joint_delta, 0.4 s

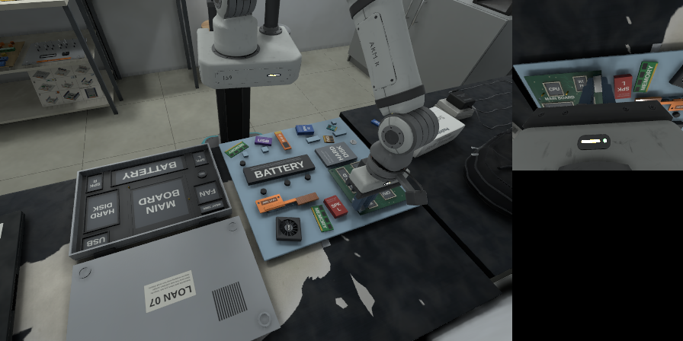R joints -20 56 79 0 45 9, 662 223 41, 0 0 -100, 19 -98 0, 14. Torso joints 486. Base. Camera 942 -92 536, -64 13 -76, 17 99 3

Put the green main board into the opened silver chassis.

R501488504500508499486 B500500500
